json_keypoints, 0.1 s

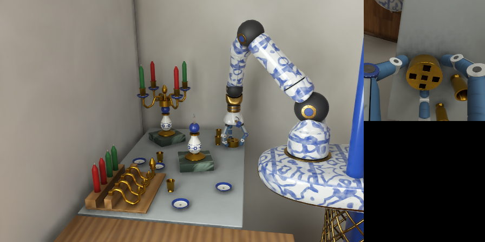R 342 -289 822, 1 -1 -100, 98 -21 1, 62, tips 0 -39 147, 33 19 147, -35 20 147. Base. Camera 258 1178 1395, 21 -93 -30, -98 -21 -3
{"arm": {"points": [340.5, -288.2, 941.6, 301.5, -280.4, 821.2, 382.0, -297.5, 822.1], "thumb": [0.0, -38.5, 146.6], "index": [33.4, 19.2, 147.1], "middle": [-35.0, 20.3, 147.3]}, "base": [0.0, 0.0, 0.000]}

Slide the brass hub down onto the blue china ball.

{"arm": {"points": [340.4, -287.9, 941.6, 304.5, -280.6, 821.2, 378.7, -296.4, 822.1], "thumb": [0.0, -33.6, 146.6], "index": [28.4, 16.3, 146.5], "middle": [-35.2, 20.4, 146.2]}, "base": [0.0, 0.1, 0.000]}
